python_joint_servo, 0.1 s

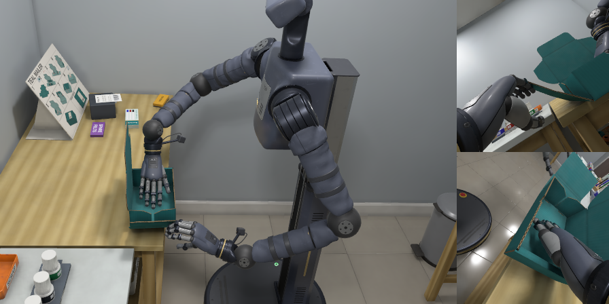R joints 49 31 -78 88 73 -58 -40, 459 -70 807, 0 -19 -98, -1 98 -19, 31, tips 56 104 74, 27 143 97, 4 157 97, -18 145 97, -40 123 85. L joints -34 22 -1 99 1 39 16, 391 252 864, 87 -25 -43, -41 12 -90, 57, tips 15 -11 124, 21 -83 125, 4 -83 125, -13 -84 122, -28 -85 109. Torso joints 772. Base. Camera 396 1326 1880, -11 -83 -54, -99 9 7
right.servo_j([0.863, 0.544, -1.357, 1.543, 1.268, -1.017, -0.697])
right.gripper.move(0.031)
right.move_thumb(0.056, 0.104, 0.074)
right.move_index(0.027, 0.143, 0.097)
right.move_middle(0.004, 0.157, 0.097)
right.move_ring(-0.018, 0.145, 0.097)
right.move_little(-0.040, 0.123, 0.085)
left.servo_j([-0.595, 0.378, -0.024, 1.727, 0.025, 0.685, 0.280])
left.gripper.move(0.057)
left.move_thumb(0.015, -0.011, 0.124)
left.move_index(0.021, -0.083, 0.125)
left.move_middle(0.004, -0.083, 0.125)
left.move_ring(-0.013, -0.084, 0.122)
left.move_little(-0.028, -0.085, 0.109)
torso.move(0.772)
base.move(0.000, 0.000, 0.000)

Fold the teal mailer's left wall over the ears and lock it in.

right.servo_j([0.867, 0.532, -1.368, 1.533, 1.255, -1.030, -0.685])
right.gripper.move(0.030)
right.move_thumb(0.056, 0.104, 0.075)
right.move_index(0.027, 0.143, 0.098)
right.move_middle(0.005, 0.155, 0.100)
right.move_ring(-0.018, 0.144, 0.098)
left.servo_j([-0.622, 0.403, -0.050, 1.861, 0.012, 0.555, 0.287])
left.move_thumb(0.015, -0.010, 0.124)
base.move(0.000, 0.000, 0.001)
